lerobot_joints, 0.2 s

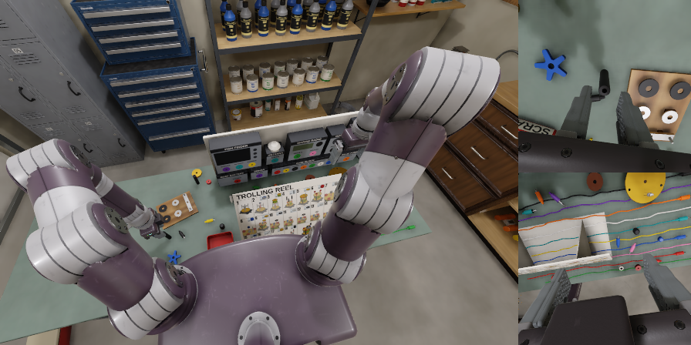R joints 37 20 -1 116 0 45 -37, 348 -403 353, 0 0 -100, 0 -100 0, 94. L joints 28 35 38 106 5 0 -111, 320 324 105, 1 0 -100, 98 22 1, 33. Torso joints 892. Base. Camera 11 -16 895, 53 -12 -84, -22 -98 0
{"right_j1.pos": 36.8, "right_j2.pos": 20.3, "right_j3.pos": -1.2, "right_j4.pos": 115.6, "right_j5.pos": 0.0, "right_j6.pos": 45.2, "right_j7.pos": -36.8, "right_grip.pos": 100, "left_j1.pos": 27.7, "left_j2.pos": 34.8, "left_j3.pos": 38.4, "left_j4.pos": 106.1, "left_j5.pos": 5.4, "left_j6.pos": 0.3, "left_j7.pos": -110.6, "left_grip.pos": 35, "t1.pos": 892.2, "forward.pos": 0.0, "left.pos": 0.0, "turn_left.pos": 0.0}

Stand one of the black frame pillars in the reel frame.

{"right_j1.pos": 36.7, "right_j2.pos": 21.0, "right_j3.pos": -2.3, "right_j4.pos": 116.1, "right_j5.pos": 0.0, "right_j6.pos": 45.2, "right_j7.pos": -36.8, "right_grip.pos": 100, "left_j1.pos": 27.6, "left_j2.pos": 36.0, "left_j3.pos": 44.5, "left_j4.pos": 99.4, "left_j5.pos": 5.2, "left_j6.pos": -0.3, "left_j7.pos": -110.2, "left_grip.pos": 35, "t1.pos": 892.1, "forward.pos": 0.1, "left.pos": 0.0, "turn_left.pos": 0.0}
